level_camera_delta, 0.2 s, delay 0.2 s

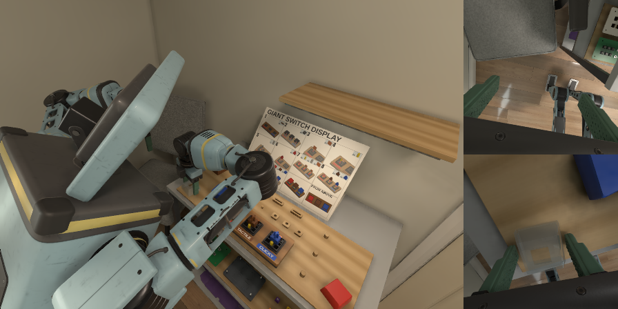R -136 631 613, -1 100 0, 64 1 -77, 66. L -362 536 772, 0 100 0, 74 0 -67, 110. Base. Camera 658, 3 60 80, 100 -5 0

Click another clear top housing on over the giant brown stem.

R501504500500500500478 B500500500
